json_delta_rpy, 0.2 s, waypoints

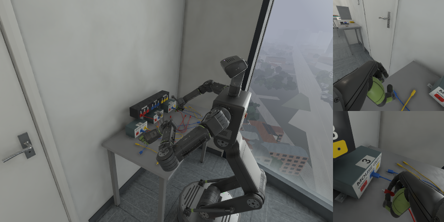R 586 -429 782, 40 0 -91, -2 -100 0, 1, tips 18 34 106, 19 57 108, 6 45 64, -10 43 57, -22 41 51. L 477 264 899, 61 -22 -76, -35 -94 0, 11, tips 18 -28 107, 18 -66 108, 7 -43 74, -10 -40 66, -21 -39 60. Base. Camera -105 1019 1609, 43 -77 -46, -86 -51 5

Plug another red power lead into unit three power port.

{"right": {"position": {"x": 23.0, "y": -1.1, "z": -8.5}, "rotation": {"roll": 0.0, "pitch": -0.1, "yaw": 1.0}, "grip": 0.00, "thumb": {"thumb_x": 1.0, "thumb_y": 5.0, "thumb_z": -2.0}, "index": {"index_x": 1.1, "index_y": -3.4, "index_z": -1.3}, "middle": {"middle_x": 0.0, "middle_y": 0.0, "middle_z": -1.0}, "ring": {"ring_x": -0.2, "ring_y": 0.3, "ring_z": -0.1}, "little": {"little_x": 0.6, "little_y": -0.6, "little_z": -0.5}}, "left": {"position": {"x": 0.2, "y": 0.0, "z": 0.5}, "thumb": {"thumb_x": 0.1, "thumb_y": 0.2, "thumb_z": 0.0}, "index": {"index_x": 0.0, "index_y": 0.4, "index_z": -0.5}, "middle": {"middle_x": 0.0, "middle_y": 0.0, "middle_z": 0.1}, "ring": {"ring_x": 0.0, "ring_y": -0.1, "ring_z": -0.4}, "little": {"little_x": 0.7, "little_y": 0.0, "little_z": -0.7}}, "base": {"forward": 0.1, "left": -0.1, "turn_left": 0.0}}
